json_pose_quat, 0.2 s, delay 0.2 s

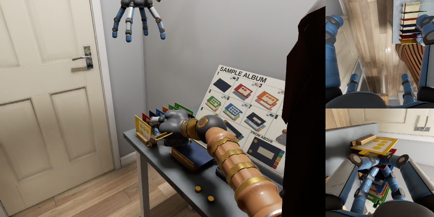R 506 324 82, 1 91 -42, 71 29 64, 12, tips 0 -16 179, 16 0 179, 0 16 179, -16 0 179. L 589 582 392, -1 0 -100, 64 -77 0, 195, tips 0 110 179, 110 0 179, 0 -110 179, -110 0 179. Base. Camera 122 -224 496, 53 72 -45, 80 -60 0
{"right": {"position": [0.506, 0.324, 0.082], "rotation": [0.201, -0.328, -0.777, -0.498], "gripper": 0.012, "thumb": [0.000, -0.016, 0.179], "index": [0.016, 0.000, 0.179], "middle": [0.000, 0.016, 0.179], "ring": [-0.016, 0.000, 0.179]}, "left": {"position": [0.589, 0.582, 0.392], "rotation": [0.000, -0.940, -0.342, 0.003], "gripper": 0.195, "thumb": [0.000, 0.110, 0.179], "index": [0.110, 0.000, 0.179], "middle": [0.000, -0.110, 0.179], "ring": [-0.110, 0.000, 0.179]}, "base": [0.000, 0.000, 0.000]}

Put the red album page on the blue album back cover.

{"right": {"position": [0.506, 0.323, 0.082], "gripper": 0.000, "thumb": [0.000, -0.008, 0.176], "index": [0.005, 0.000, 0.174], "middle": [0.000, 0.005, 0.175], "ring": [-0.006, 0.000, 0.174]}}
